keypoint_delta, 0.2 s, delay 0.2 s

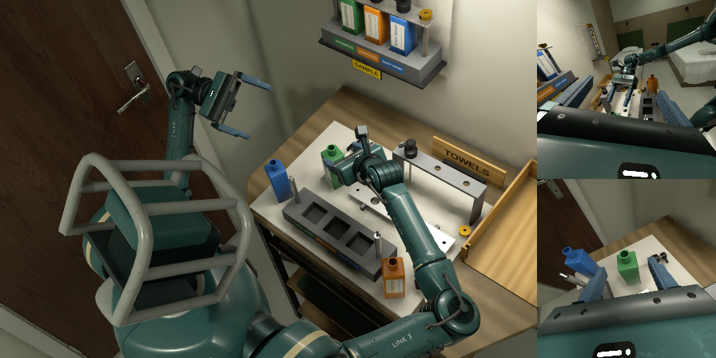R -30 1024 788, -41 53 74, 88 0 48, 72. L -209 863 818, 85 7 -52, -50 40 -77, 110. Base. Camera 1203, -16 80 58, 98 20 0

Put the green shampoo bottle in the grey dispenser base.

R482540529 L500500500 B500500500
